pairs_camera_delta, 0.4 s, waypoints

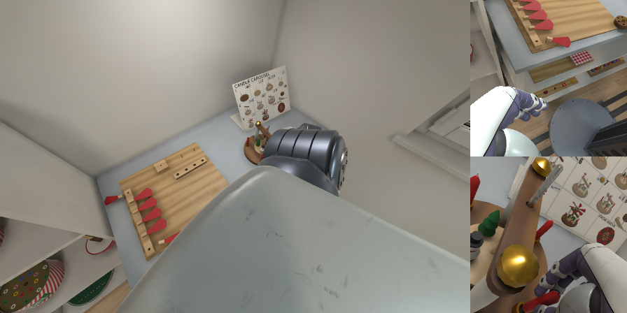R 266 -73 867, 2 54 84, -30 -80 52, 6, tips 15 35 125, 24 56 126, 6 57 126, -10 42 60, -21 40 55. L -262 542 249, 68 42 61, 41 47 -78, 96, tips 15 12 123, 21 -106 124, 4 -106 125, -13 -107 122, -28 -104 102. Base. Head -58 55. Camera 1521, 0 -57 -82

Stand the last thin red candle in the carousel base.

R: position x=+0 y=+6 z=+7 grip=-6 thumb thumb_x=+1 thumb_y=+6 thumb_z=-2 index index_x=-1 index_y=-5 index_z=-2 middle middle_x=+0 middle_y=-2 middle_z=-1 ring ring_x=+0 ring_y=+0 ring_z=+0 little little_x=+0 little_y=+0 little_z=+0 | L: position x=+0 y=+0 z=+0 | base forward=+0 left=+0 turn_left=+0.0 | head pan=+0.1 tilt=+0.0
